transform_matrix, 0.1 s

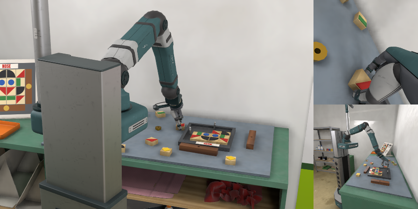R 673 53 31, 12 -25 -96, 91 42 0, 22, tips 15 21 124, 15 72 125, 6 43 71. Base. Camera -1081 -833 821, 82 47 -33, 51 -86 2
matrix: -0.407 0.906 0.117 0.673 0.871 0.424 -0.250 0.053 -0.276 0.001 -0.961 0.031; gripper: 0.022; thumb: 0.015 0.021 0.124; index: 0.015 0.072 0.125; middle: 0.006 0.043 0.071
base: 0.000 0.000 0.000

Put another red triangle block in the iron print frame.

matrix: -0.432 0.890 0.143 0.672 0.848 0.455 -0.271 0.053 -0.306 0.004 -0.952 0.030; gripper: 0.007; thumb: 0.015 0.026 0.123; index: 0.015 0.067 0.124; middle: 0.006 0.043 0.068
